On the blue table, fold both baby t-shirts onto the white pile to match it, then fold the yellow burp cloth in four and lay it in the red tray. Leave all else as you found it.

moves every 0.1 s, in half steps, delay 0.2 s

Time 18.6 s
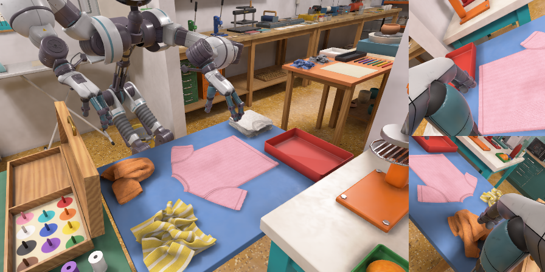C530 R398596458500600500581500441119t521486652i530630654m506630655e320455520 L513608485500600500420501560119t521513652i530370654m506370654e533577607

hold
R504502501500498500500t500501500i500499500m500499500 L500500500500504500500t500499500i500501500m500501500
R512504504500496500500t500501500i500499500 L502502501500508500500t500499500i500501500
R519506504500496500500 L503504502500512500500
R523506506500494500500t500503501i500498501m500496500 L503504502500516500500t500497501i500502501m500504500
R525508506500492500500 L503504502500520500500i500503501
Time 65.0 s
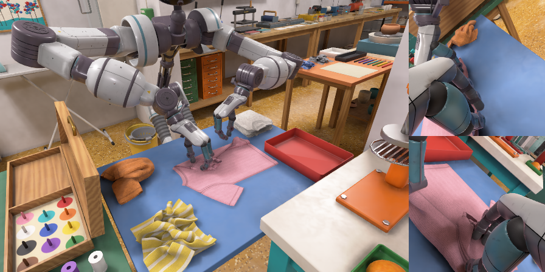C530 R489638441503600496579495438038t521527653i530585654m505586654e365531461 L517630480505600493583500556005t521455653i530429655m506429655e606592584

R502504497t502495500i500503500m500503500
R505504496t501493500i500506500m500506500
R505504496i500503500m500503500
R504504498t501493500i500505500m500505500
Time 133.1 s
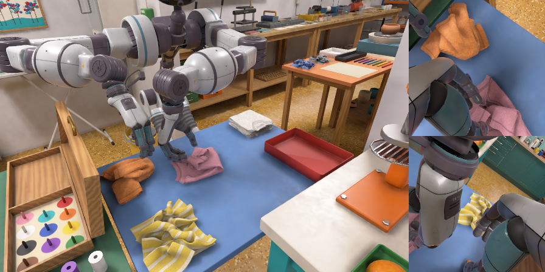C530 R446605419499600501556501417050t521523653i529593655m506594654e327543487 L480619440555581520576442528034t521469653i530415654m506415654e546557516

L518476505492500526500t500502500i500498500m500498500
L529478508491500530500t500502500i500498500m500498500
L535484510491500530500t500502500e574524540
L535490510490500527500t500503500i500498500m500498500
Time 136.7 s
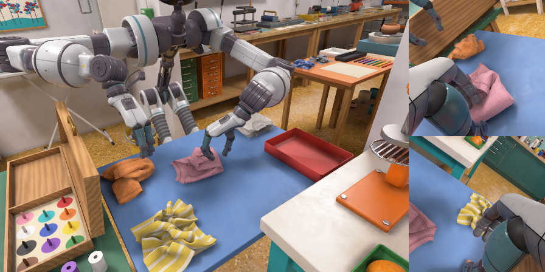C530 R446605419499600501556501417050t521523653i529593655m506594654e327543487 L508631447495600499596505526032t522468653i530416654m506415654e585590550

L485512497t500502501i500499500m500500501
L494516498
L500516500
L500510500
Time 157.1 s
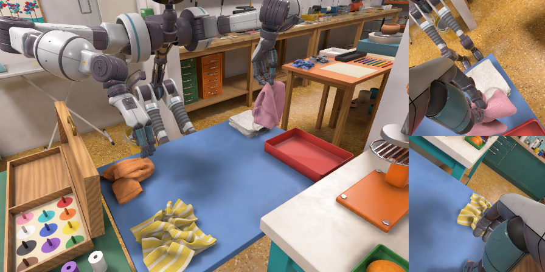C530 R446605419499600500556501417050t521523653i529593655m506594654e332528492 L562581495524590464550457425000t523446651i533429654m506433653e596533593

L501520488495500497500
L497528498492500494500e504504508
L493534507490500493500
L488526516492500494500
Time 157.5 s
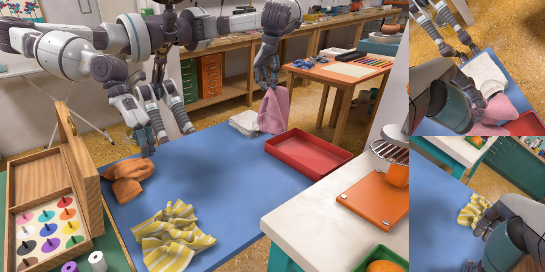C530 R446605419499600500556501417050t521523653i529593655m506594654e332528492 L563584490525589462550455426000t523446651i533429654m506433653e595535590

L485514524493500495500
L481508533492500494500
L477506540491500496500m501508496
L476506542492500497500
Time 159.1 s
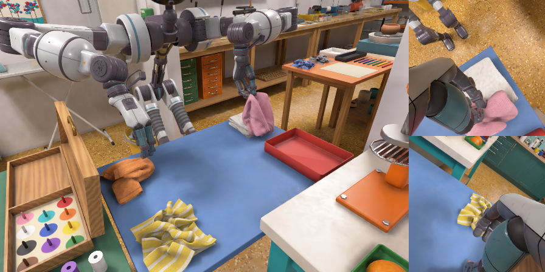C530 R446605419499600500556501417050t521523653i529593655m506594654e332528492 L548600514539572443540431440000t523446651i533430654m506433653e604540611

L489522519495500497500e503504510
L489520519495500497500e505508511
L490518515e504506508
L494512508498500499500
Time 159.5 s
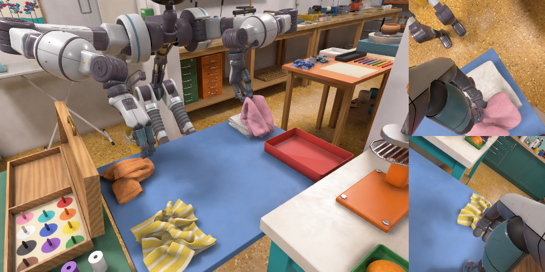C530 R446605419499600500556501417050t521523653i529593655m506594654e332528492 L545605518541569440538427443000t523446651i533430654m506433653e605542613

L499502502
hold
hold
hold
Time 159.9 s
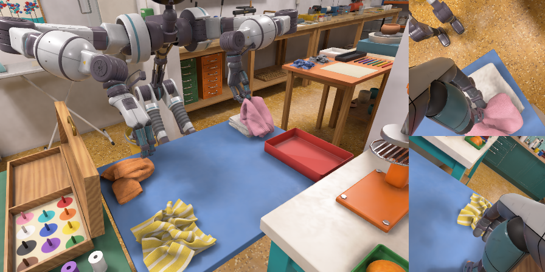C530 R446605419499600500556501417050t521523653i529593655m506594654e332528492 L544607520541567439538426444000t523446651i533430654m506433653e605543614

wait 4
L497508505498500499500
L492514511497500498500
L490518515495500497500
L488520516495500497500
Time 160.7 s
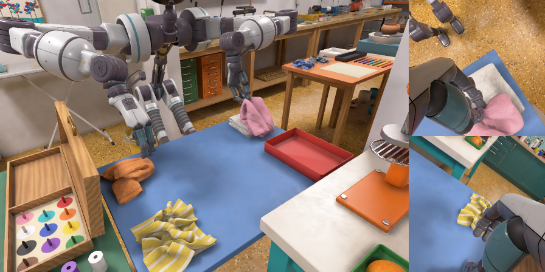C530 R446605419499600500556501417050t521523653i529593655m506594654e332528492 L544609521542567438537425445000t523446651i533430654m506433653e605543614

L487522518497500498500
L487524518495500497500
L487526518495500497500
L487528518495502497500
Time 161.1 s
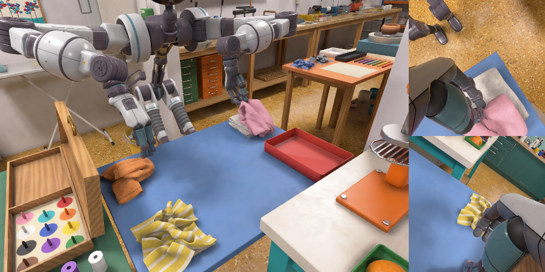C530 R446605419499600500556501417050t521523653i529593655m506594654e332528492 L541613525543564436536423447000t523446651i533430654m506433653e605546615

L487526518
L488526516496500499500
L490526515494500498500
L491524516495500497500
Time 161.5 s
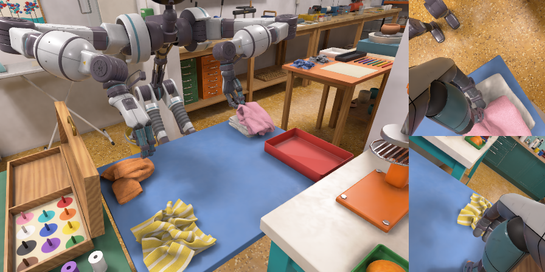C530 R446605419499600500556501417050t521523653i529593655m506594654e332528492 L539618528544560434533420450000t523446651i533430654m506433653e606550615

L494522513
L493518510498500499500
L495510507
Le498492496
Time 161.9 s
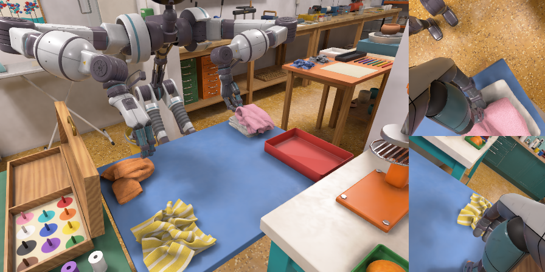C530 R446605419499600500556501417050t521523653i529593655m506594654e332528492 L537623531545558432532418452000t523446651i533430654m506433653e606553616

L500500500
hold
hold
hold
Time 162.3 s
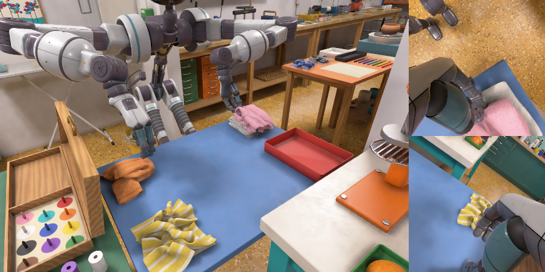C530 R446605419499600500556501417050t521523653i529593655m506594654e332529492 L537624531546557432532418452000t523446651i533430654m506433653e606553615

hold
L498502503
L493504507502500501500
L489504512
L488504514503500502500
L488504514
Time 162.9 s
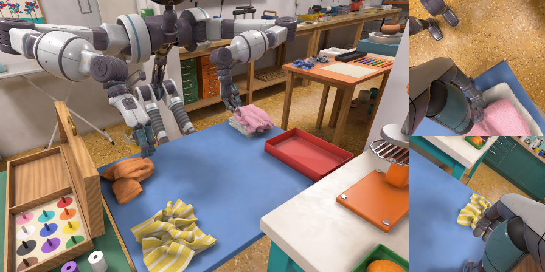C530 R446605419499600500556501417050t521523653i529593655m506594654e332529492 L536625532545558432532418452000t523446651i533430654m506433653e606553615

L490504510503500502500
L495502507
hold
L500500500
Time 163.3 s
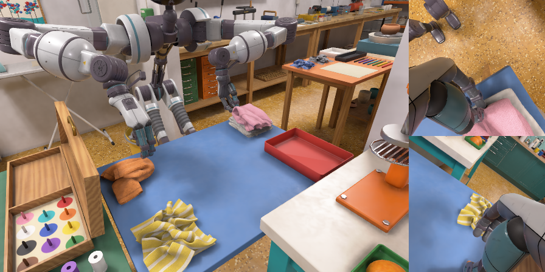C530 R446605419499600500556501417050t521523653i529593655m506594654e332529492 L534625535545560433534420450000t523446651i533430654m506433653e606554615

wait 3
L501498498t502479490i496518492m500506497
Lt500494498i497508497m500501500
L501498498t499507502i497501500m500496502
L501498498t499512503i498497501m500493502
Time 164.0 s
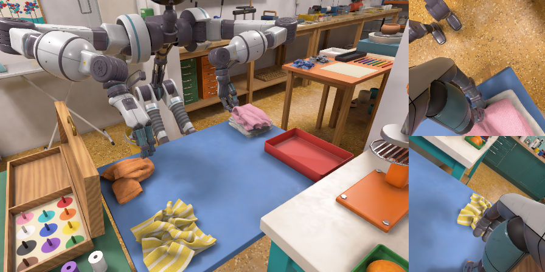C530 R446605419499600500556501417050t521523653i529593655m506594654e332529492 L534625535544560434534420450000t523446651i533429654m506433653e606554615

Li498499500m500495501
L501498498t500510501i499495500m500494500
Lt500502500i500499500m500499500
L501498498t500503500i500496500m500497500
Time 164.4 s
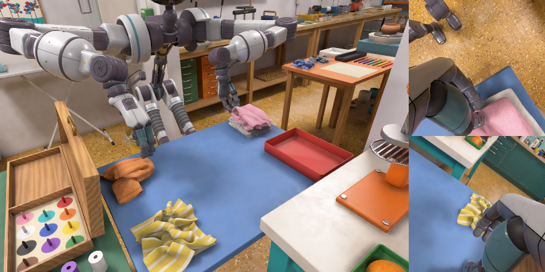C530 R446605419499600500556501417050t521523653i529593655m506594654e332529492 L534625535544560434534420450008t521456653i530428655m506427655e606554615

L501498498t500501500i500498500m500499500
Lt500504500i500495500m500495500
L500498500t500501500i500499500m500499500
L501496498t500504500i500497500m500496500
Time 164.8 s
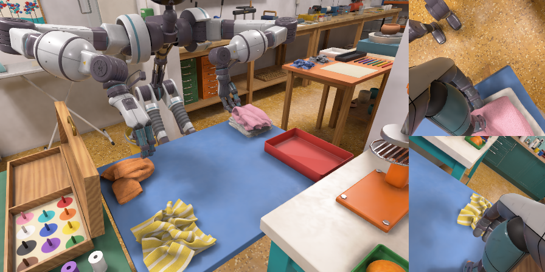C530 R446605419499600500556501417050t521523653i529593655m506594654e332529492 L534625534544560434534420450015t521460653i529424655m506424654e606553615

Lt500504500i500497500m500497500
hold
hold
hold
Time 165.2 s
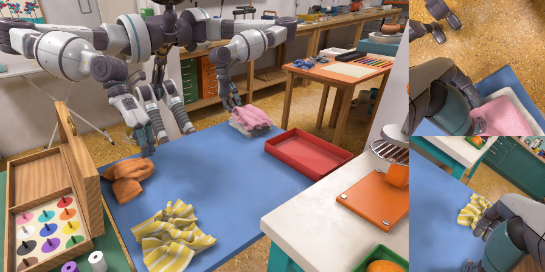C530 R446605419499600500556501417050t521523653i529593655m506594654e332529492 L534624534544560434534420450022t521464653i530421655m506420654e606553615

hold
L493496510503500500500
L488492521506500502500
L486488520507500505500
L491486513505498506500
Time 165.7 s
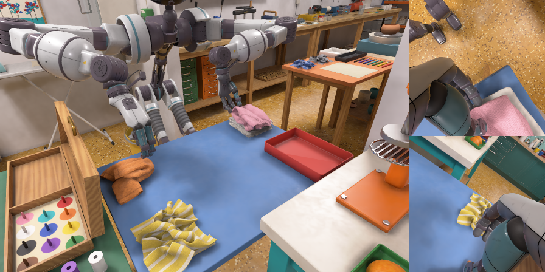C530 R446605419499600500556501417050t521523653i529593655m506594654e332529492 L534624535544561434534421450026t521466653i530419655m506419655e606553615

L498480506505494511500
L503474500504490515500
L506466495503486520500
L509460491502484521500
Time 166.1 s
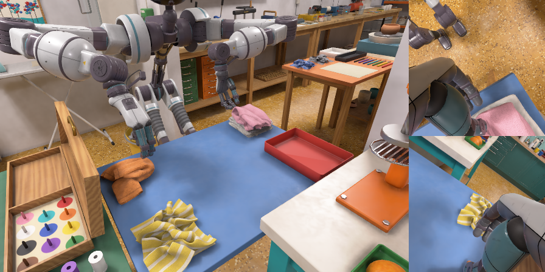C530 R446605419499600500556501417050t521523653i529593655m506594654e332529492 L531621538542566437538424447026t521466653i530419655m506419655e606551616

L510460490502484521500
L511462488504484522500t500499500e503484527
L510470485505482521500
L510476483503478520500t500498500
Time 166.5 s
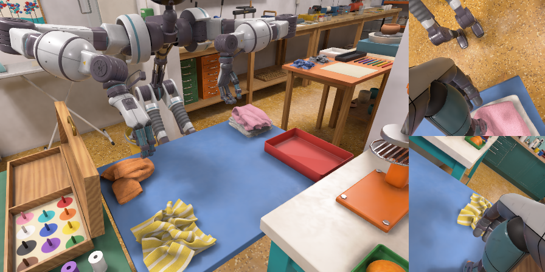C530 R446605419499600500556501417050t521523653i529593655m506594654e332529492 L533613537539573443555433451026t521466653i530419655m506419655e607549623

L513480482503476520500i500501500m500501500
L516480477503476520500t500498500i500502500m500502500
L517482475505476521500t500497499
L518482471505474521500t501492498i500505499m500502499
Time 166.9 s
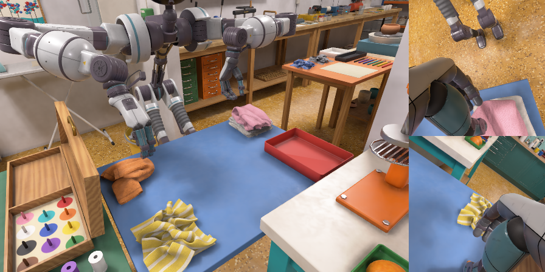C530 R446605419499600500556501417050t521523653i529593655m506594654e332528492 L535608534535580452571444458024t521464653i530419655m506419655e608548626

L519484469505474521500t500499500i500501500m500501500
L522484469503474520500t500496499i500504499m500502499
L522486469502474521500t499503501i500500501m500500501e501504508
L522488469504474522500t500499500i500501500m500501500e501504506
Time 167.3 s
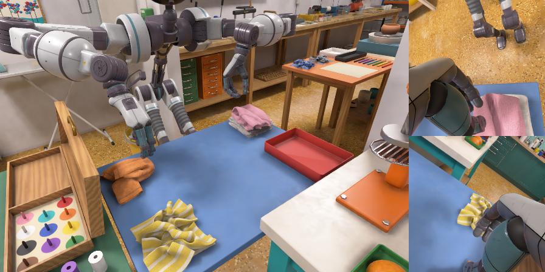C530 R446605419499600500556501417050t521523653i529593655m506594654e332528492 L538604529530587462586457471016t522459652i530423654m506421654e608549627

L522492469505474521500t501492498i500506498m500503499e500506503
L521494471505472521500t500499501i500502500m500503500e501506506
L520498472505472518500t500498500i500503500m500501500
L519500477506472516500t500493498i500505499m500503499
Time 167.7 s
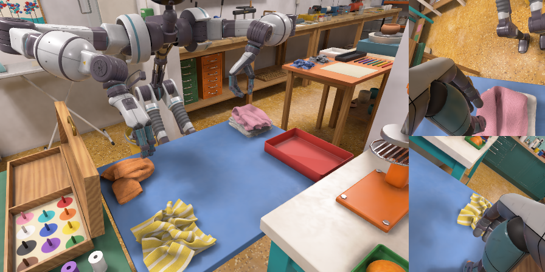C530 R446605419499600500556501417050t521523653i529593655m506594654e332528492 L543601522523593470595473488013t522458652i530425654m506423654e608550628

L516500477507472515500t500501500i500499500m500501500
L515502476508472513500t500498500i500501500m500501500
L513504478507472510500t499505502i500497501m500499501
L512506479507474510500t500501500
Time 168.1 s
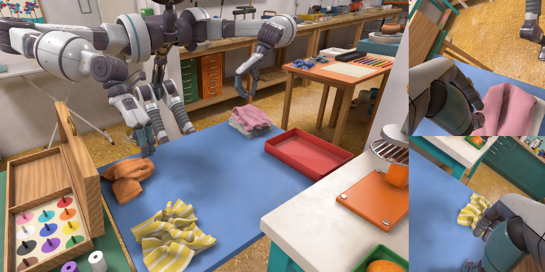C530 R446605419499600500556501417050t521523653i529593655m506594654e332528492 L546601517516596479599485508004t522452651i529430653m506426653e608552628

L513508482507474510500t501494498i500504499m500503499
L513508482507476510500t500500501i500500501m500502500e500500497
L513510482506476509500t500498500i500501500m500501500
L512510484506478509500t500494498i500504498m500502499
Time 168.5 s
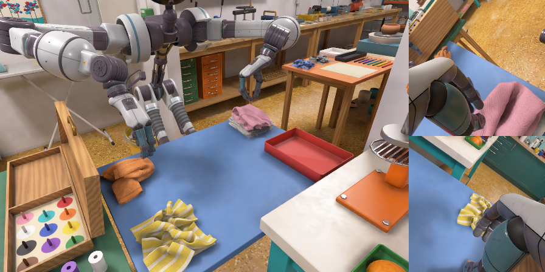C530 R446605419499600500556501417050t521523653i529593655m506594654e332528492 L549602513511599488596492527007t522455652i530428654m506426654e608553627

L510512485506480509500t500502500i501500500m500501500
L509510487505480506500t500503501i500499501
L508510489505482506500t500504501i500497501m500498501
L507510490505484506500t500494499i500503499m500501500
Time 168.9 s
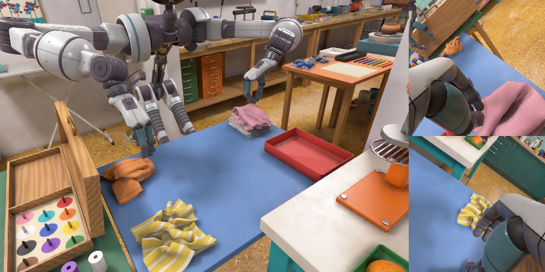C530 R446605419499600500556501417050t521523653i529593655m506594654e332528492 L551605510506600495591497542000t522450651i530431653m506428653e608554626

L507510490504486505500t500502500i501500500m500499500
L506508492502488504500t500496499i500504499m500502499
Lt501491497i499507498m500504499
Lt502484495i499511496m500506498
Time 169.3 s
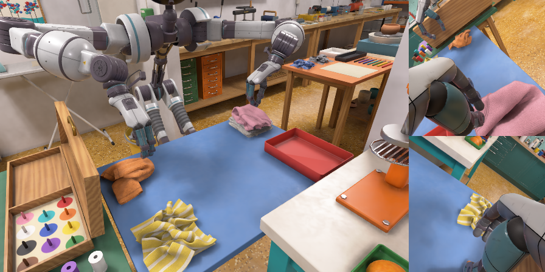C530 R446605419499600500556501417050t521523653i529593655m506594654e332528492 L553607508502600500585499553001t522451652i530431654m506428654e608555626

L500500500500500500500
Lt500507502i500496501m500497501
L500502500t500510502i500494501m500495502
L503508500i500494501
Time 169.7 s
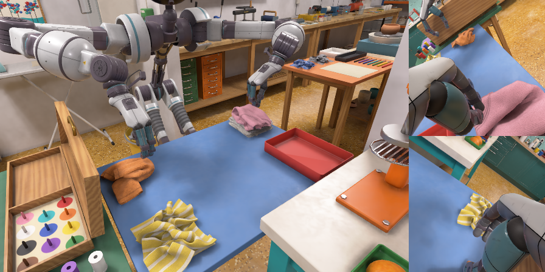C530 R446605419499600500556501417050t521523653i529593655m506594654e332528492 L553607507501600500583499555000t522447651i530433653m506433652e608555626

L507514500t499506501i500496501m500497501e500500503
L510520500t500503501i500497501m500497501e500504503
L512524501t500503500m500497500e501508506
L512530501t500504500i500496500m500496500e501510506
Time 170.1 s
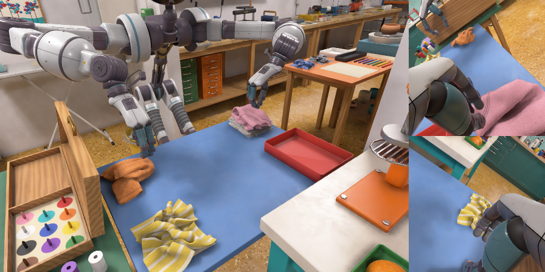C530 R446605419499600500556501417050t521523653i529593655m506594654e332528492 L554609507500600500583499555008t521456653i530427654m506428654e608556626

L510532500499498502500t500501500i500499500m500499500
L506534499t500504500i500496499m500496500
L504534501i500497500
L502532501
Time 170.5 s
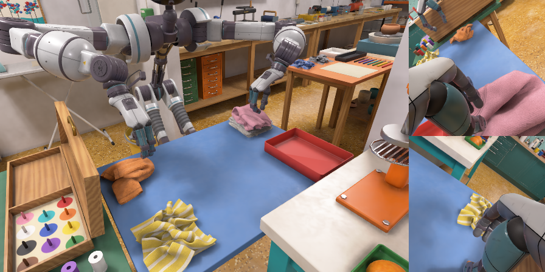C530 R446605419499600500556501417050t521523653i529593655m506594654e332528492 L556615507500600500583500556015t521460653i530424655m506424654e608558627

L500530500
L500524500
L500520500
hold
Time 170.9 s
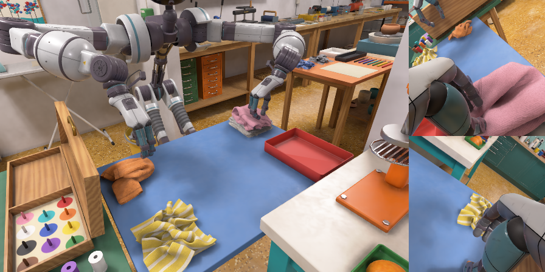C530 R446605419499600500556501417050t521523653i529593655m506594654e332528492 L556622507500600500583500556021t521463653i530421655m506421654e608561627

L500504500
hold
hold
hold
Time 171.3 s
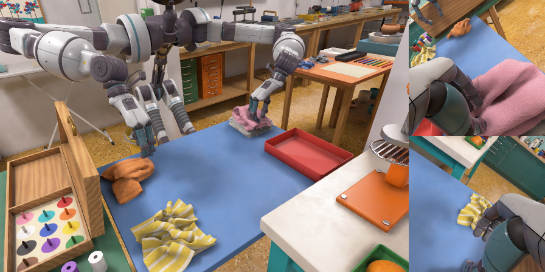C530 R446605419499600500556501417050t521523653i529593655m506594654e332528492 L556624507500600500583500556021t521463653i530421655m506421654e608563627

Lt500503500i500497500m500497500
Lt500504501i500496500
hold
Lt500501500i500497500
L498500499t500502500i500496500m500497500
hold
